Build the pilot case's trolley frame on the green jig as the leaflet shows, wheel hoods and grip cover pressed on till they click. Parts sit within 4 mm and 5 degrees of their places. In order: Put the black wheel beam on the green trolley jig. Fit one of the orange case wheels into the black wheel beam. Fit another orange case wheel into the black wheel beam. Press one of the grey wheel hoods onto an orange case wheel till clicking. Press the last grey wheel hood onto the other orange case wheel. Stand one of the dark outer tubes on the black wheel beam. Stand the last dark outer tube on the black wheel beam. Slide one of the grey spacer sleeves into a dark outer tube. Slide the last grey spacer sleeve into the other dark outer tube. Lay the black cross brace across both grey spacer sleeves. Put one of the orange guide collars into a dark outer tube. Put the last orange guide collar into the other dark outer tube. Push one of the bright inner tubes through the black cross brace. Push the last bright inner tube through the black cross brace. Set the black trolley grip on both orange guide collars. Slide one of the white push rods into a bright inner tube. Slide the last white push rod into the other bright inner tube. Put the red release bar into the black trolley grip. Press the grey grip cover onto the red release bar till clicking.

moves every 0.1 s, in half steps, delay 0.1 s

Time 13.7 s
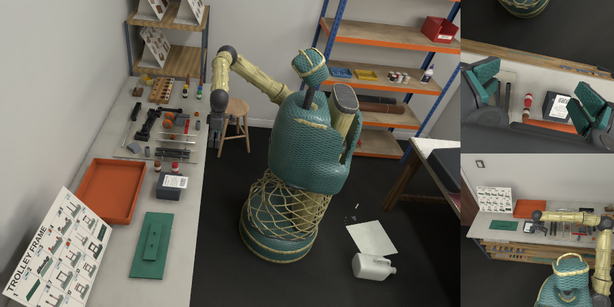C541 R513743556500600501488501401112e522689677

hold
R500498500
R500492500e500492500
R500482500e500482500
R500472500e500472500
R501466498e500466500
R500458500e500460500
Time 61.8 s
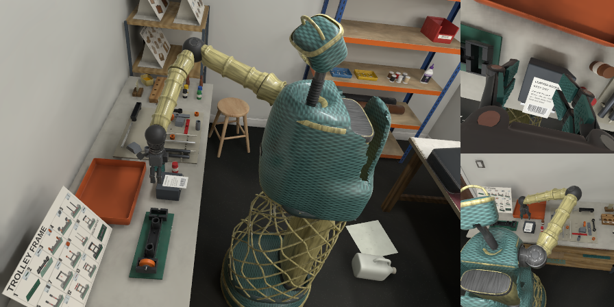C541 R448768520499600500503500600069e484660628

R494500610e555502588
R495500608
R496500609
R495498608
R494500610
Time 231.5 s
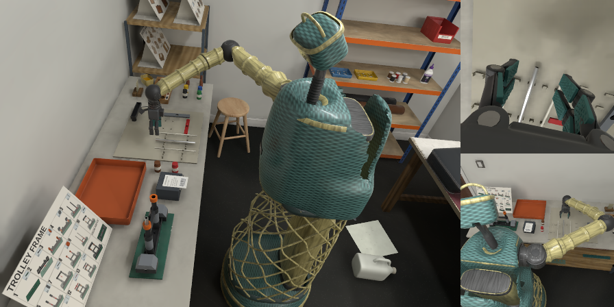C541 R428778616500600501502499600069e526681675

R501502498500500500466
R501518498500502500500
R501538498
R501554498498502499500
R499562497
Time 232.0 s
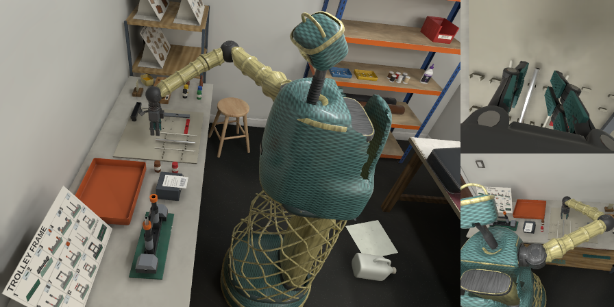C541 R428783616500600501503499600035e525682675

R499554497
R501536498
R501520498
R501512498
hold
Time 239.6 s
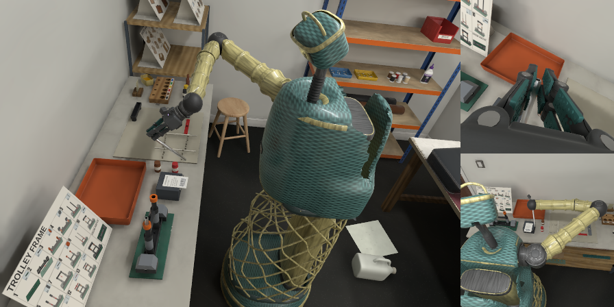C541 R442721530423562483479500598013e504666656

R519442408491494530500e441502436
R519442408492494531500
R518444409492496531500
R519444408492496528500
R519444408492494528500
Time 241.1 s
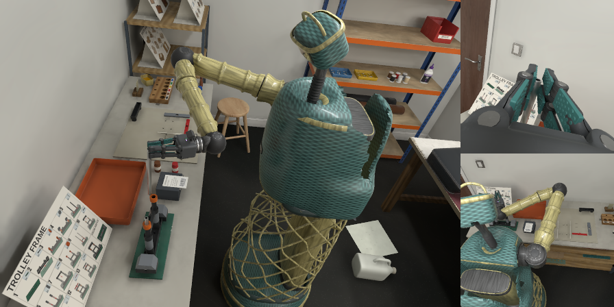C541 R456687463407492465465500594013e469663594

hold
hold
R499500502502500497500
R501500503503500492500
R501498503504500491500
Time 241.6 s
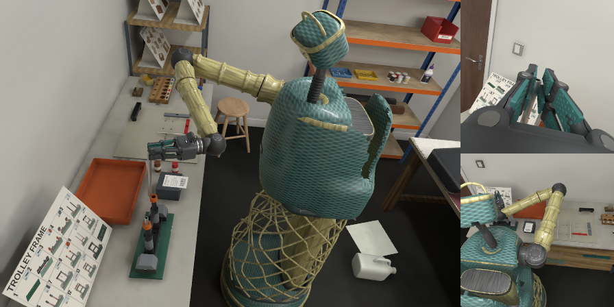C541 R456687464406495465465500594013e469663595

R502498501503500492500
hold
hold
R500500500
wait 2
R501506498
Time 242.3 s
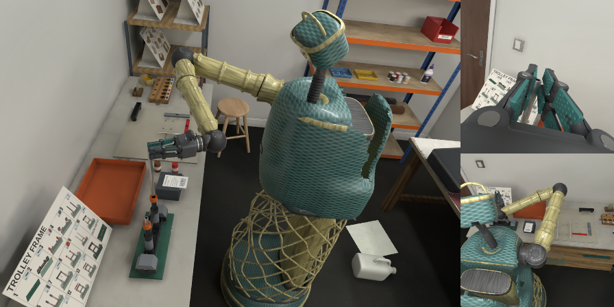C541 R456687464406498465465500594013e470662595

R501512498501500498500
R500516500
R500516500
R500516500
R500518500
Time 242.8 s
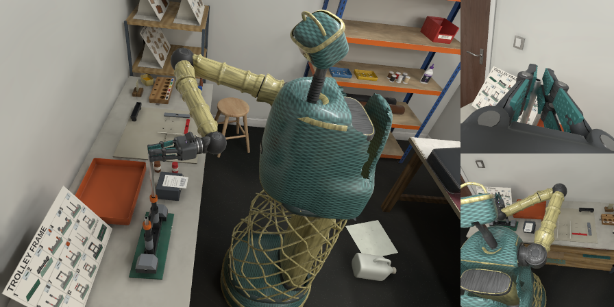C541 R456691464406499465465500594013e469665595

R501532498
R501546498
R500554500
R500558500
R500562500
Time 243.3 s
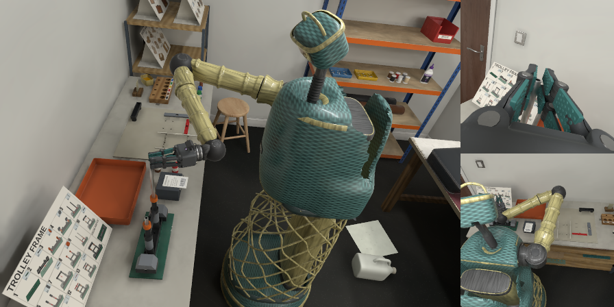C541 R456702464406499465465500594013e468673593

R500562500e496532488
R500562500
R501562498
R500562500
R500562500
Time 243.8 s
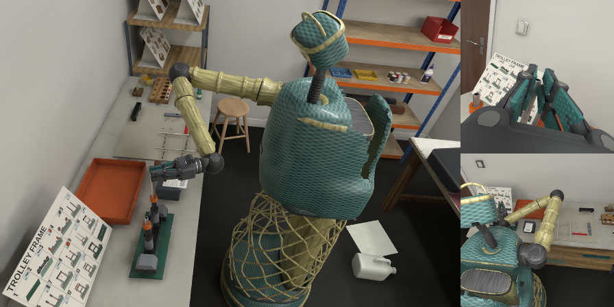C541 R456719464406499465465500594013e467683591

R500562500
R502560501
R502558501
R501550498e499526490
R501538498
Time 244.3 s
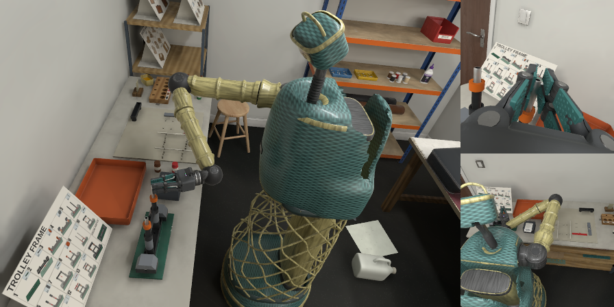C541 R456735464406499465465500594013e467693588

R501522498
hold
R500502500
hold
hold
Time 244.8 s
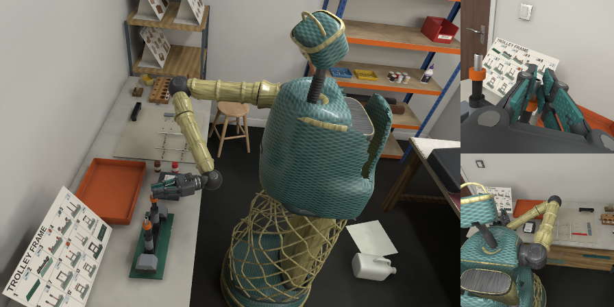C541 R456740464406499465465500594013e467695588

R500498500500500500515
hold
hold
hold
R504500500500500500511
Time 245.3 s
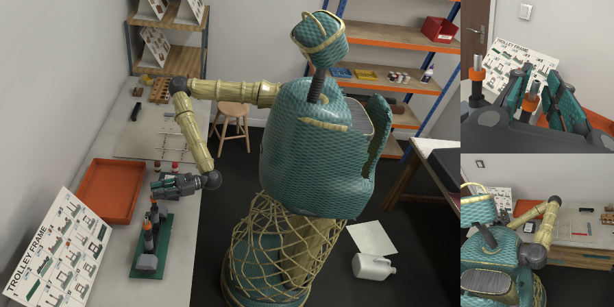C541 R456739464406499465465500594028e467695588

R519500507
R533500512500500500509
R536500514
R533500512
R520500506
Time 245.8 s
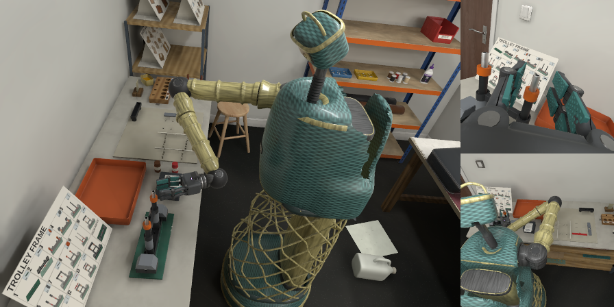C541 R463739467406499465465500594047e467696588

hold
R500500500
hold
hold
hold
R499480502500502500500
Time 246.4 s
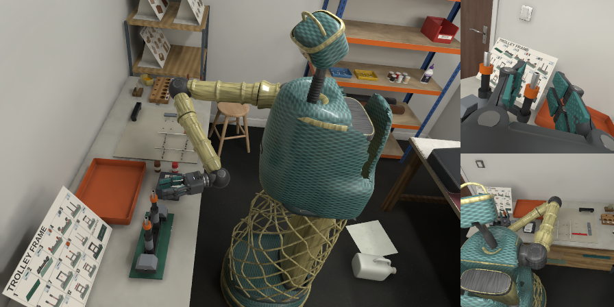C541 R464739467406499465465500594047e467697588

R495460511501504498503
R485454542499510490500e506464542
R473460575498518484504e515472569
R464474596497524479500e523488591
R462496604498526477503e529502592
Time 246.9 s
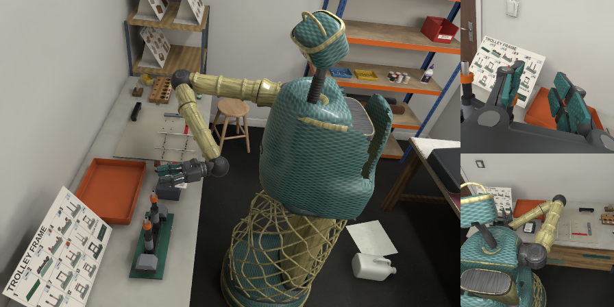C541 R459730482403509477477504597052e470691602

R461510606498526477500e534504588
R462514604497526479500
R463518605497526479500
R463522605498528477504
R462522604496528476500
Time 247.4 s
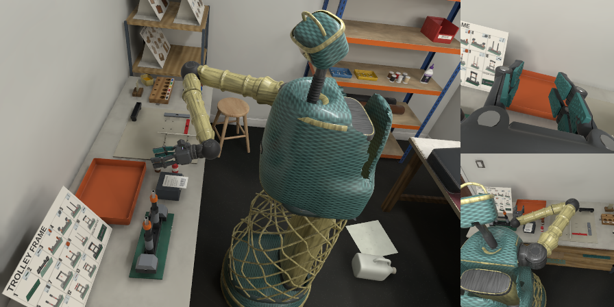C541 R448734510404529500503509600059e480692626

R462524604496526476500
R463524605498526477503
R465522603498526477505
R462522604498526477500
R462522604498526477500
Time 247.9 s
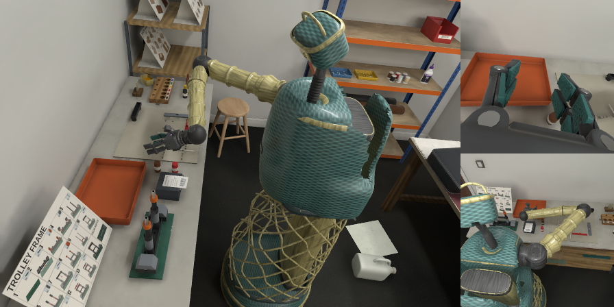C541 R439740536414548519526509596064e491692643

R465522603498526477500
R465522603498528477505
R465522603498528477500
R463522602498526477500e540500542
R463520602494526480500
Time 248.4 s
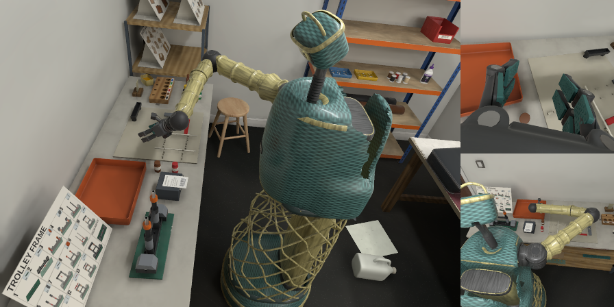C541 R428747567436566538553502585069e505690658

R463522602489526484500
R463520602485526486500
R464520600481524488500
R466520602480526490500e546510536
R465522603479526491500
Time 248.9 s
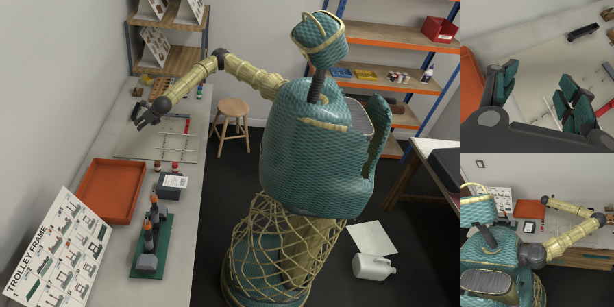C541 R419752593454579541570504571069e514690666

R463522602479526491500
R461518601480526490500
R464520600480526490500
R464520600479524491500
R464520600479524491500e510510506
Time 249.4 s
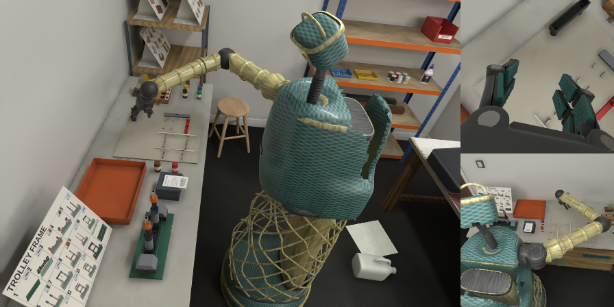C541 R407759623473591532587509548069e523692673

R463520602480526490500e506516502
R463522602480526490500
R462520599481526493500
R462520599481526493500
R464520600480526490500
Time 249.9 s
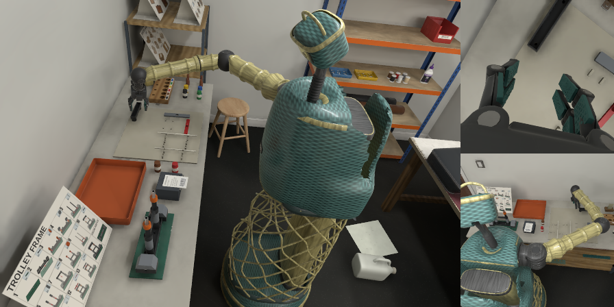C541 R397765651488598519597507523069e521695671

R463526598480524490500e462518471
R464530596482524491500e457524463
R467534588485524493500e444526454
R469536578487520494500
R479536551493512496500
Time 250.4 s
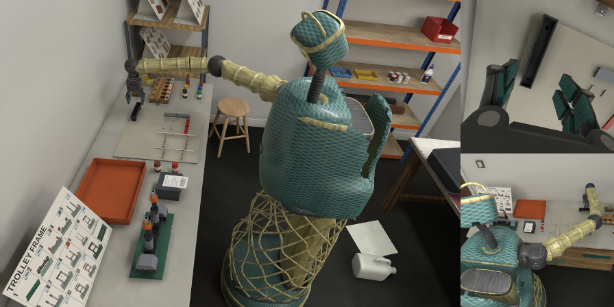C541 R388774677500600501600500501069e507700659

R489532524498506499500
R496518507
R500504500502500501500
hold
hold
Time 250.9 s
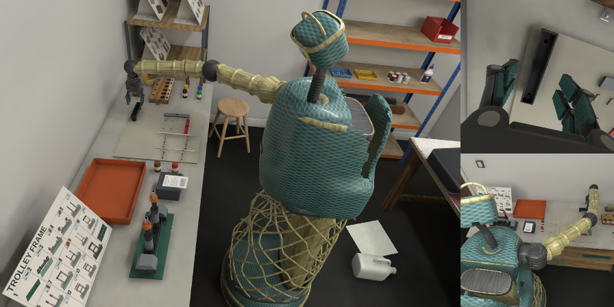C541 R387779680501600500600499498069e503703655

hold
hold
hold
R499496497
hold
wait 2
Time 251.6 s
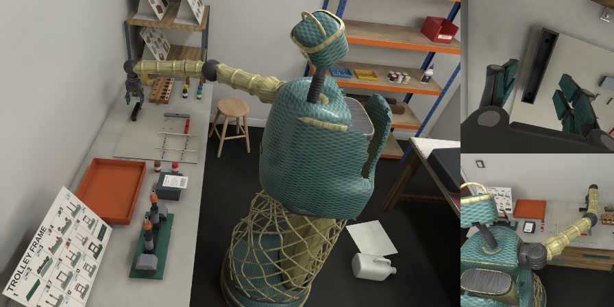C541 R386778680501600500600499498069e503703655

R502514497500502500485
R500532496
R500548496500502500500
R499554497
R500542500
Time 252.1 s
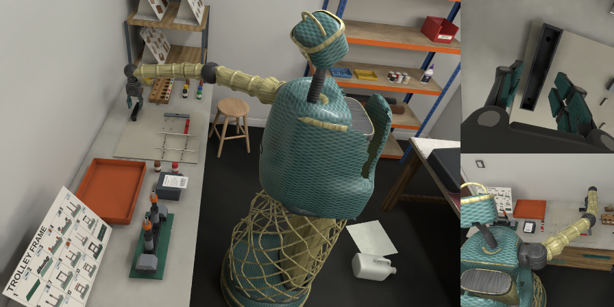C541 R386786679501600500600499497054e502705654

R501528498
R501516498
R501508498
R501502498
hold
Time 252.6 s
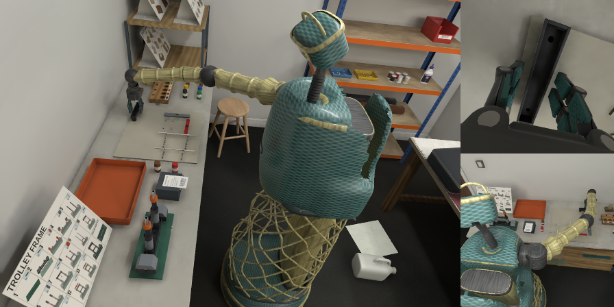C541 R386793679501600500600499497054e501709651

hold
R501498498500500500467
hold
hold
hold
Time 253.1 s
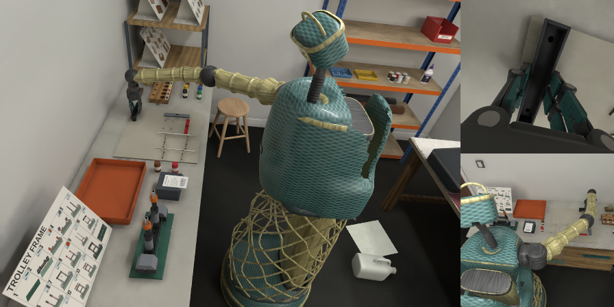C541 R386793679501600500600499497031e501709651

hold
hold
R501478498
R499452497
R503424492500498500500
R506408480498494499500
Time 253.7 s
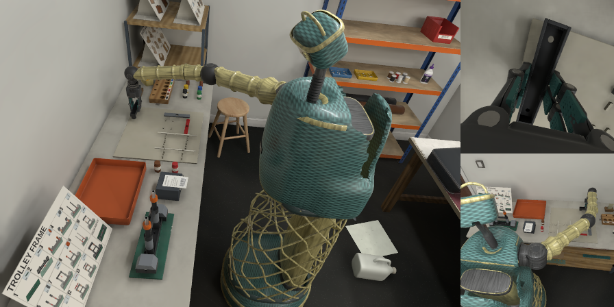C541 R386784679500600500600500497031e503705655

R512406460500484500500
R518416435498476499500e537468538
R524430418498470499500e537476535
R526444407498464499500e529480528
R528456401498462499500e522484521
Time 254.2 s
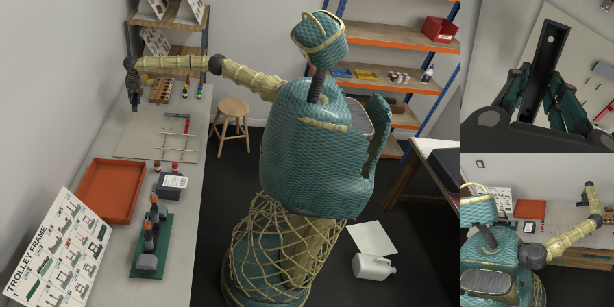C541 R391764662500600501598500521031e512696665

R527466399498462499500e515490514
R527472399498462499500e512492510
R530476398499462497500e504492505
R529478400499462497500e503494502
R527478399498460499500e498496499
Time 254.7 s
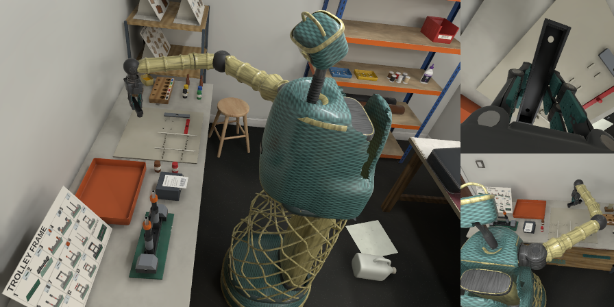C541 R399756635500600501585500553031e516693668

R527480399498460499500e492496495
R527480399498462499500e488494492
R529480400498462499500e485496490
R529480400498462499500e486498489
R527478399498462499500e480498483
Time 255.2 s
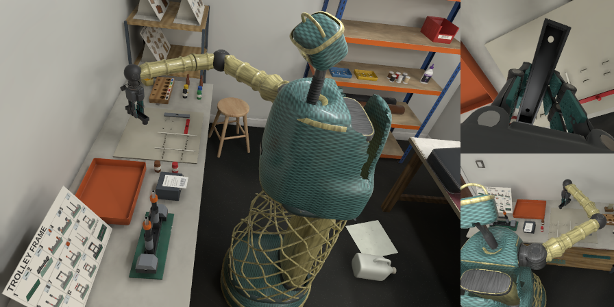C541 R406752611500600500563500577031e514692667

R527478399499462497500
R528482397501462498500
R527482399500462500500
R528478401498462499500e470498476
R528478401498462499500e470498473
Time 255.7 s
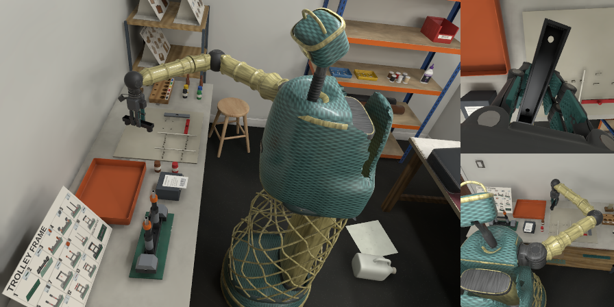C541 R414746582500600501528499596031e506690660

R528480401498462499500e467496469
R526476400500462500500e463494462
R529480400500462500500
R529480400500462500500
R528480401498462499500
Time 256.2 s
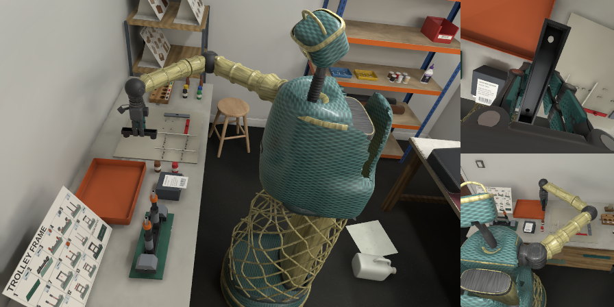C541 R422740555500600501493499600031e497689650

R527478403498462499500e461496454
R528480404500462500500e460500448
R529480402500464500500
R529478400500464500500
R528480401500462500500
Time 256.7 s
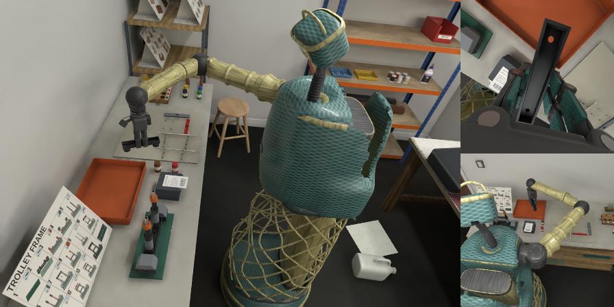C541 R429735529500600501458499591031e485686635

R528478401500462500500e459494434
R529480402498462499500e462498433
R528482404498462499500e463492429
R527478403500464500500e464486427
R528480401500464500500e467492422
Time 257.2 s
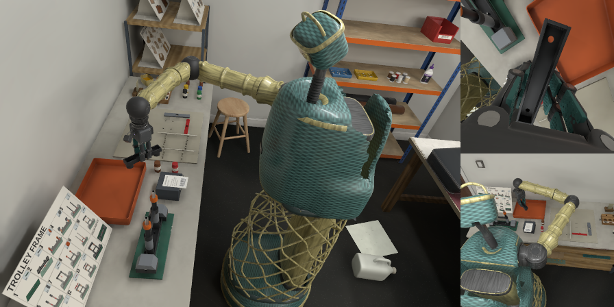C541 R437730502500600501429500570031e475684616

R528478401500462500500e468492420
R529480402500462500500
R528480404499462502500
R529482402497462501500
R529482402498462499500e481490414
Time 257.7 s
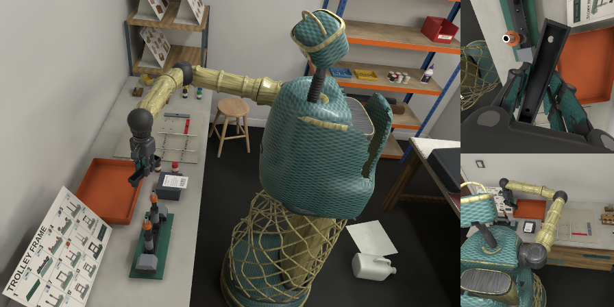C541 R445724476500600501409500541031e468680594

R528484401500462500500e483496408
R527488403499464502500e487496406
R526496407499466502500e491492414
R526506419500468500500e495500423
R516514446500478500500e494508451
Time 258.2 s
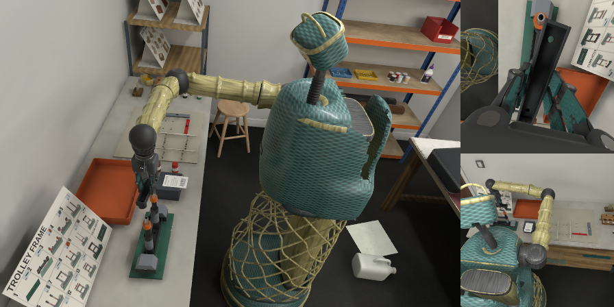C541 R451722452500600501401500511031e465679574

R508524472497488501500
R504516491497496501500
hold
R500498500
hold
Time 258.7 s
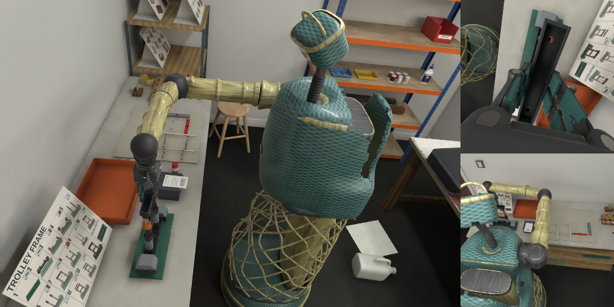C541 R453726447500600500400500503031e464681567

hold
hold
hold
R501500503
hold
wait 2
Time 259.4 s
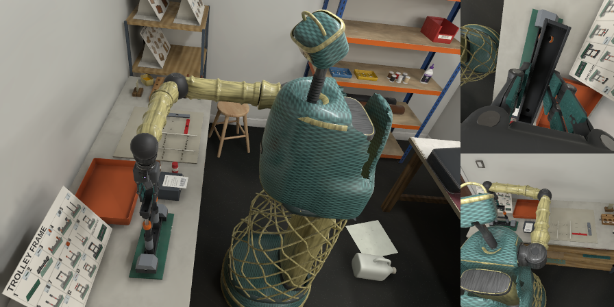C541 R453726447500600500400500503031e464681567

hold
R500506496
R500512496500498500500
R501514498
R500512500
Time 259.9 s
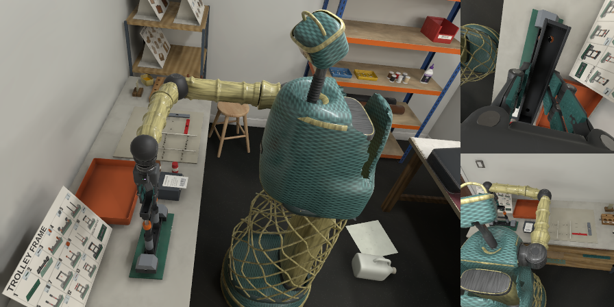C541 R453728447500600500400500503031e464682567

R502512501
R502512501
R501512498
R501512498
R500510500
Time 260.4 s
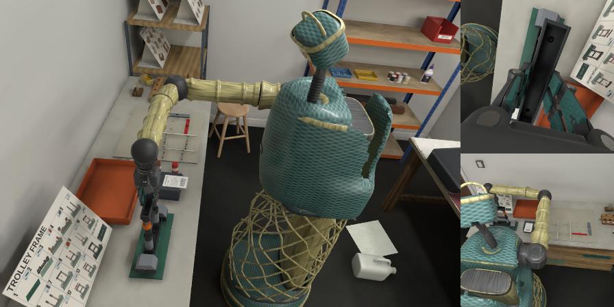C541 R453732446500600501400500503031e464683567

R500510500
R500510500
R500510500
hold
hold
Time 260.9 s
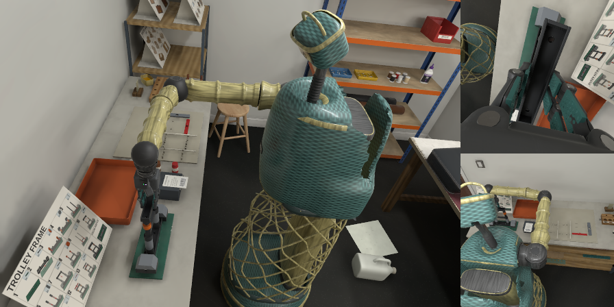C541 R453734447500600500400500503031e464685567

hold
R501500498500500500518
hold
hold
hold
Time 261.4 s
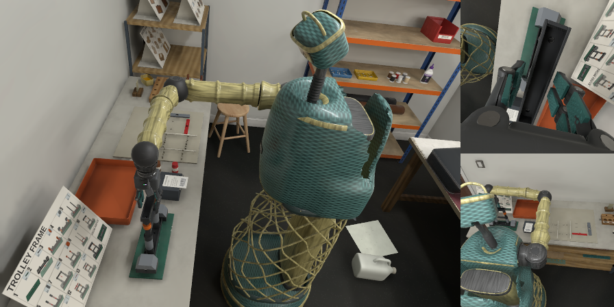C541 R453734446500600500400500503049e464685567

R500496500500500500511
R500480500
R500464500500500500510
R500460500e498486496
R502464501
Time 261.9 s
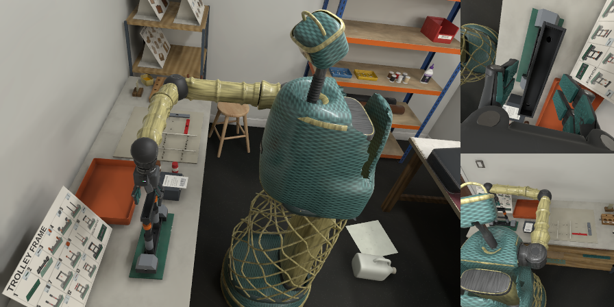C541 R453728447500600500400500503070e464682567

R500480500
hold
R501500498
hold
hold
hold
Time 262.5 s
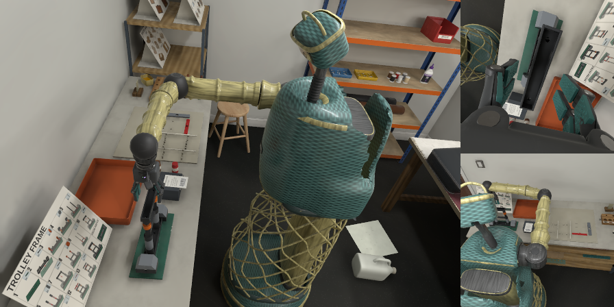C541 R453725446500600500400500503070e464681567

R500480500
R500456504500502500500
R498434522500506500500
R494430546500512500500
R488450573500522500500e510444570
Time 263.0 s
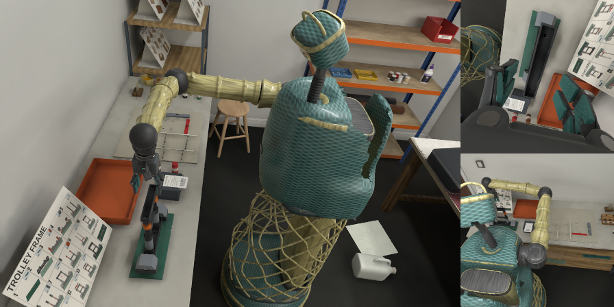C541 R453715450500600500400500506070e464676568

R484480595501528498500e514452592
R482506605501530498500e516482601
R483524603501530498500e516514601
R482536602501530498500
R484542599501530498500
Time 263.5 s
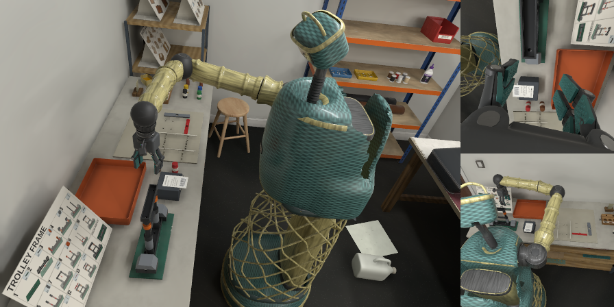C541 R448715478500600500406500534070e469670597

R485544597501530498500
R485544597500528500500e530528590
R485544597500528500500e531530584
R485544597501530498500e536526585
R483544596501530498500e537524579
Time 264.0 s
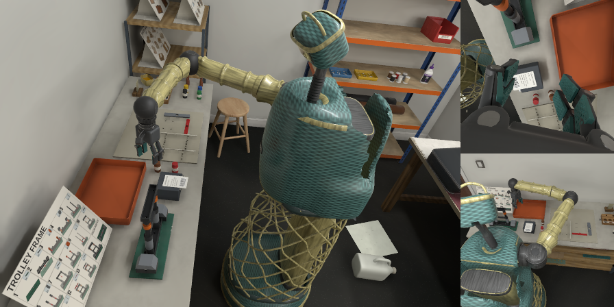C541 R443727505500600500419500559070e477677621

R483544596503528499500e540524575
R483542596502528501500
R485546597500528500500
R485544597500528500500e547522571
R483544596500528500500e547522564
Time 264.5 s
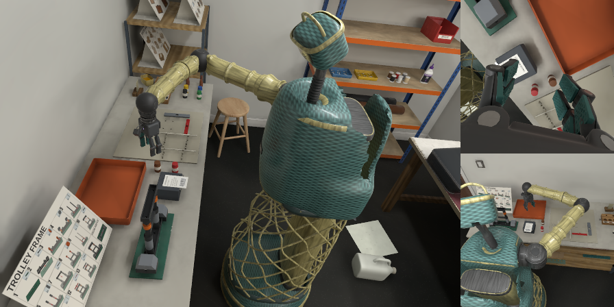C541 R439738529501600500435501576070e487682638

R483544596500528500500e549522560
R485544597501530498500e550520559
R483542596502530501500e549518553
R483546596502528501500e550516551
R483544596500528500500e551514550
